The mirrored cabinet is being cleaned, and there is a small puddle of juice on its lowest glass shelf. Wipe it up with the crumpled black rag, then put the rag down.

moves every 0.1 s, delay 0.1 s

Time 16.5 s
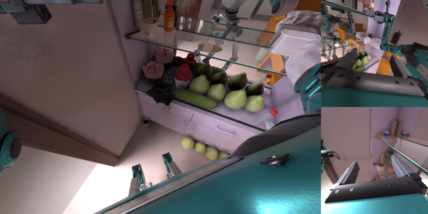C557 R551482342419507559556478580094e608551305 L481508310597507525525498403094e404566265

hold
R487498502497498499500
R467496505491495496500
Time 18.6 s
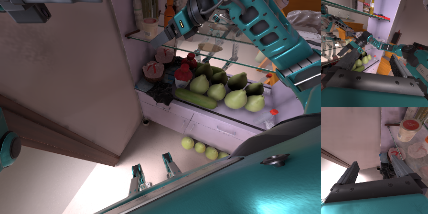C557 R501551360435564541550494587094e598549315 L481508310597507525525499403094e403566265

R500552512498511494500
R500551513498511495500
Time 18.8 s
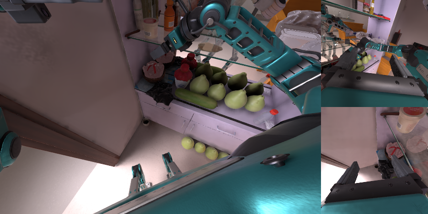C557 R501563362442568545556493583094e597553314 L481508310597507525525499403094e403566265

R501551513497512496500
R502551514497514496500
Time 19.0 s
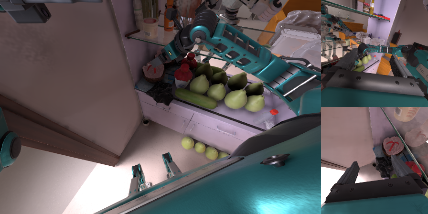C557 R501577366450571549564492576094e594559313 L481508310597507525525499403094e403566265

R502552514496515496500
R503551514495516496500
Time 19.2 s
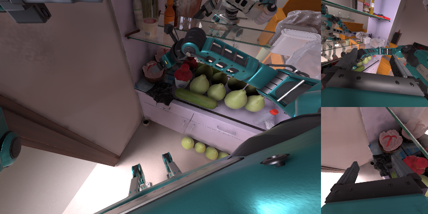C557 R501586368456573552570492571094e592562312 L481508310597507525525499403094e403566265

R504550515495517497500
R503547515495517498500
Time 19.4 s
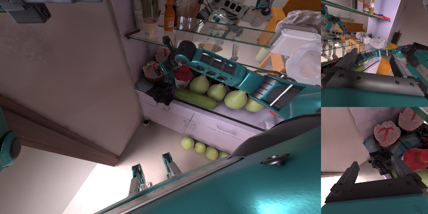C557 R502597372465576554578493562094e588566312 L481508310597507525525499403094e403566265

R503544514494517498500
R504542513493517498500
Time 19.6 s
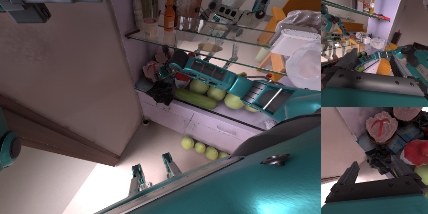C557 R503610376475580554587494548094e581572311 L481508310597507525525499403094e403566265

R504540513493517499500
R503537513493516500500
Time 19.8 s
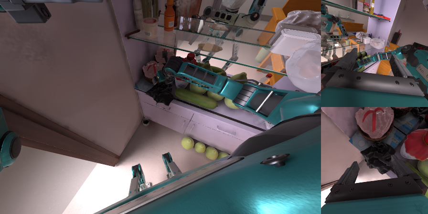C557 R503619378483583553593496537094e575575311 L481508310597507525525499403094e403566265

R502535513492516500500
R503533513492516501500e475499507
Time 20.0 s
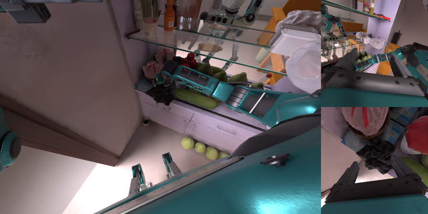C557 R504626381488586550596497528094e572576311 L481508310597507525525499403094e403566265

R502531511492515501500e478493511
R502519508495510500500e485494508
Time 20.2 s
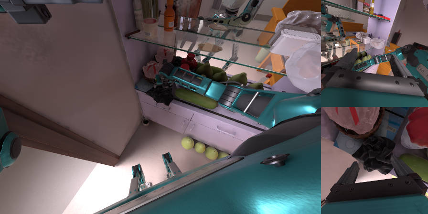C557 R504635384494589544599500514094e564576313 L481508310597507525525499403094e403566265

Re496498503
hold
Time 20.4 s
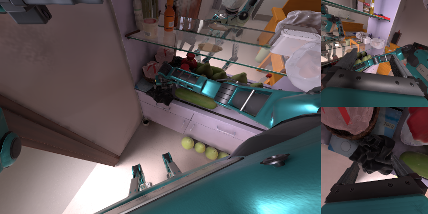C557 R505636385496590543599500510094e563575314 L481508310597507525525499403094e404566265

hold
R498511505
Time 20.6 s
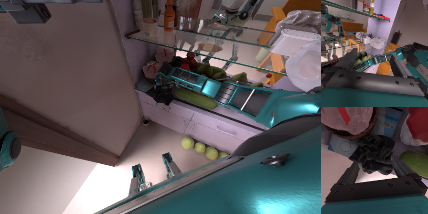C557 R505636385496590543599500511094e563575314 L481508310597507525525499403094e403566265

R497522511e485496504
R497526513e482495505
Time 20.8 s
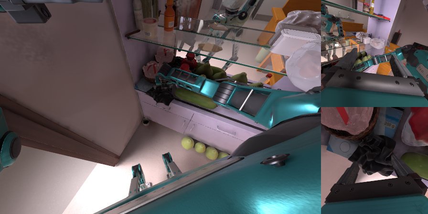C557 R504641387496590543599500511094e559575315 L481508310597507525525499403094e404566265

R497525513501500501500e479497503
R496526511e475496503
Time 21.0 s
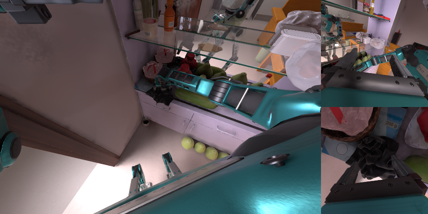C557 R504646389496590543599500511094e557574316 L481508310597507525525499403094e404566265

R496523512e471494503
R498514508
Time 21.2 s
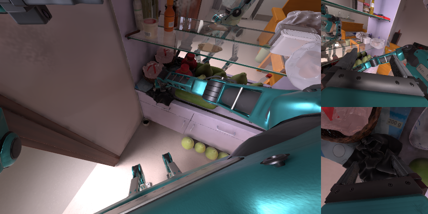C557 R503651392495590544599500511094e552574316 L481508310597507525525499403094e403566265

hold
hold
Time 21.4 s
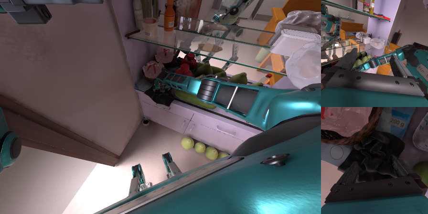C557 R503653393495590544599500511094e546573317 L481508310597507525525498403094e404566265

R500500499500500500490
R500500500500500500490
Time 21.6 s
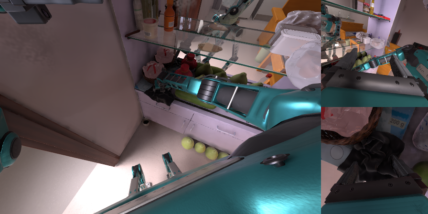C557 R502653393495590544599500511094e546573317 L481508310597507525525499403094e404566265

R501500500500500500490
R500500500500500500490
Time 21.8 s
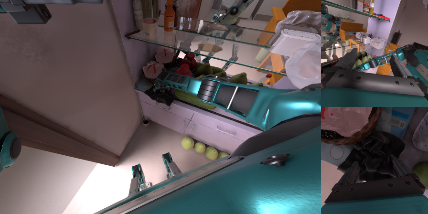C557 R503653393495590544599500511085e546573317 L481508310597507525525499403094e403566265

R500501500500500500490
R500500500500499500490
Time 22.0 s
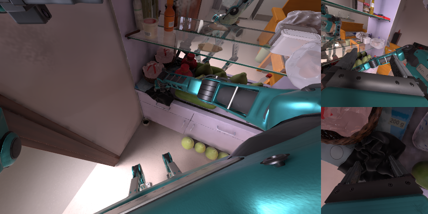C557 R503653393495590544599500511074e546573317 L481508310597507525525499403094e404566265

R500500500500500500490
R500500500500500500490
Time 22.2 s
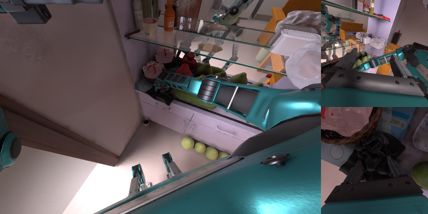C557 R503653393495590544599500511064e547573317 L481508310597507525525499403094e403566265

R499500500500500500490
R500500500500500500490
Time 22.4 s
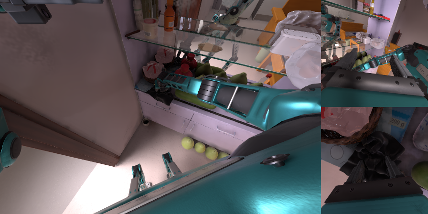C557 R502653393495590544599500511055e547573317 L481508310597507525525499403094e404566265

R500500500500500500490
R501500500500500500490
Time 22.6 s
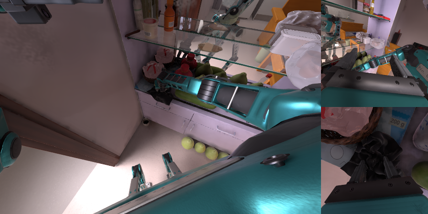C557 R502653393495590544599500511045e546573317 L481508310597507525525499403094e404566265

R501500500500500500490
R500500500500500500490
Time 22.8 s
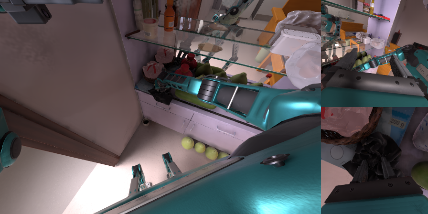C557 R503653393495590544599500511035e547573317 L481508310597507525525499403094e404566265

R499500500500500500490
R500500500500500500490
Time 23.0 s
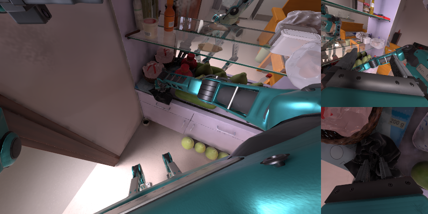C557 R502653393495590544599500511024e547573317 L481508310597507525525499403094e403566265

R500500500500500500490
R500500500500500500490
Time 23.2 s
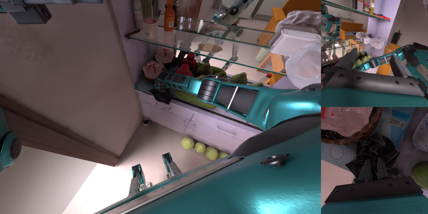C557 R503653393495590544599500511014e547573317 L481508310597507525525499403094e403566265

R500500500500500500493
R500500500500500500495
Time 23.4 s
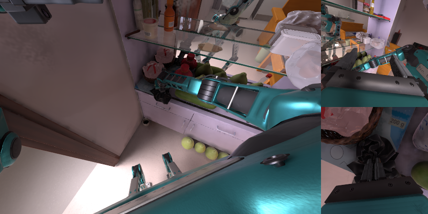C557 R502653393495590544599500511006e547573317 L481508310597507525525499403094e404566265

hold
hold
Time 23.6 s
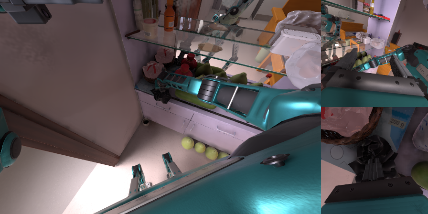C557 R502653393495590544599500511005e547573317 L481508310597507525525499403094e403566265

hold
R500500500500500500490
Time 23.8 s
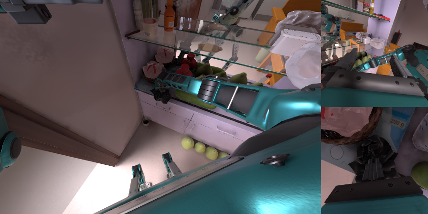C557 R502653393495590544599500511005e547573317 L481508310597507525525499403094e403566265

hold
hold
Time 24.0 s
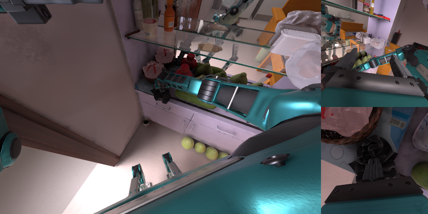C557 R502653393495590544599500511004e547573317 L481508310597507525525499403094e403566265

hold
hold
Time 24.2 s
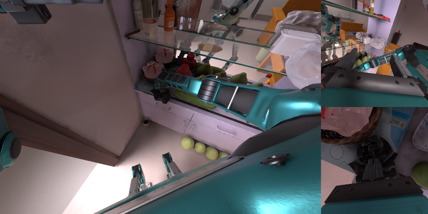C557 R502653393495590544599500511004e547573317 L481508310597507525525499403094e403566265

hold
R499488490497505495500
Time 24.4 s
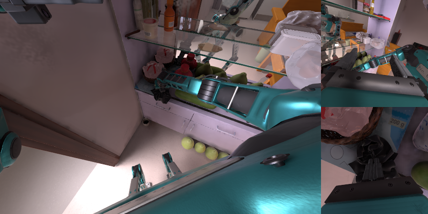C557 R502653393495590544599500511004e547573317 L481508310597507525525499403094e403566265

R499474480494510490500e507490508
R498463476495511489500e507486511
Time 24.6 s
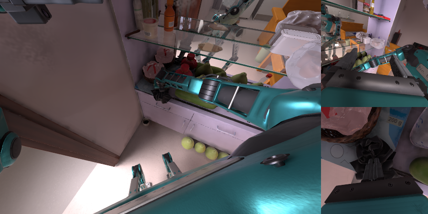C557 R502650390501591541600496506004e548572317 L481508310597507525525498403094e403566265

R499457475495510489500e507487509
R498454476497508492500
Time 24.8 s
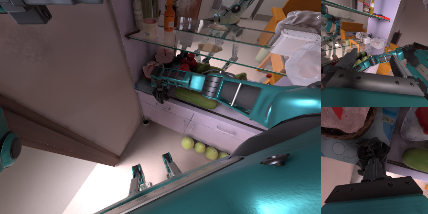C557 R502639383514592537599486497004e551568320 L481508310597507525525499403094e404566265

R497453477499505495500
R497452479
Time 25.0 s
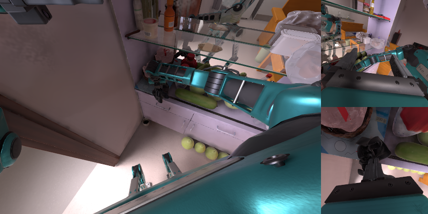C557 R501631379518592536598483494004e552567321 L481508310597507525525499403094e404566265

R497451481502501500500
R497451483504499503500e519482509
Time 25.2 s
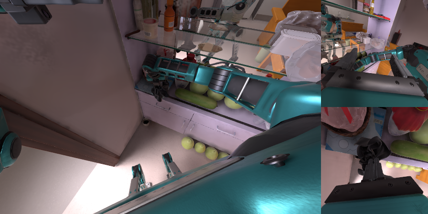C557 R501618374519591537598483493004e557564323 L481508310597507525525499403094e404566265

R498451483504497505500e521480509
R499450484505496506500e521483506
